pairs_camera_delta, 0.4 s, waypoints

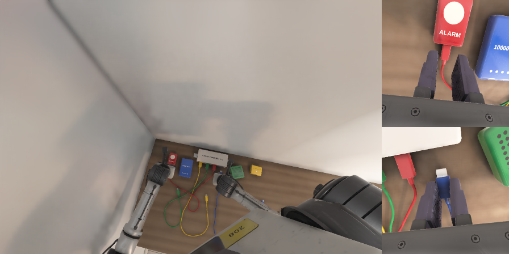R 163 269 817, 6 9 99, 98 18 -8, 15. L -122 216 809, 7 7 99, 97 22 -9, 22. Base. Head -29 69. Camera 896, 0 -36 -93

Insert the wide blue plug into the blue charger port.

R: position x=+2 y=-9 z=+6 rotation rx=+0.0 ry=-0.1 rz=+0.2 grip=-15 | L: position x=+0 y=+0 z=+0 | base forward=+0 left=+0 turn_left=+0.0 | head pan=+0.1 tilt=+0.0
